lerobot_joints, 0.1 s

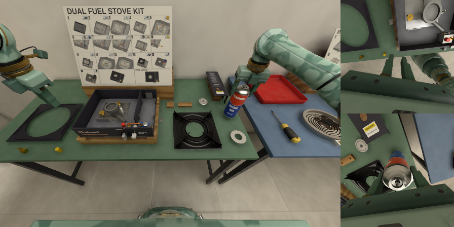R joints 88 42 -72 69 120 -121 78, 589 -332 178, -1 0 -100, -19 -98 0, 66. L joints 72 67 -46 100 141 -146 66, 460 420 243, 0 0 -100, -34 -94 0, 20. Torso joints 314. Base. Head 0 50. Camera 153 0 545, 64 0 -77, 0 -100 0
{"right_j1.pos": 87.5, "right_j2.pos": 41.8, "right_j3.pos": -72.1, "right_j4.pos": 69.3, "right_j5.pos": 120.0, "right_j6.pos": -120.6, "right_j7.pos": 78.0, "right_grip.pos": 60, "left_j1.pos": 72.4, "left_j2.pos": 66.6, "left_j3.pos": -46.0, "left_j4.pos": 99.7, "left_j5.pos": 141.1, "left_j6.pos": -145.6, "left_j7.pos": 66.0, "left_grip.pos": 18, "t1.pos": 313.7, "forward.pos": 0.0, "left.pos": 0.0, "turn_left.pos": 0.0, "pan.pos": 0.0, "tilt.pos": 49.9}

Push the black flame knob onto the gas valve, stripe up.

{"right_j1.pos": 89.1, "right_j2.pos": 41.5, "right_j3.pos": -74.6, "right_j4.pos": 67.5, "right_j5.pos": 120.5, "right_j6.pos": -118.9, "right_j7.pos": 92.5, "right_grip.pos": 51, "left_j1.pos": 72.3, "left_j2.pos": 66.7, "left_j3.pos": -45.9, "left_j4.pos": 99.7, "left_j5.pos": 141.1, "left_j6.pos": -145.5, "left_j7.pos": 65.9, "left_grip.pos": 18, "t1.pos": 313.8, "forward.pos": 0.1, "left.pos": -0.3, "turn_left.pos": 0.0, "pan.pos": 0.0, "tilt.pos": 49.9}
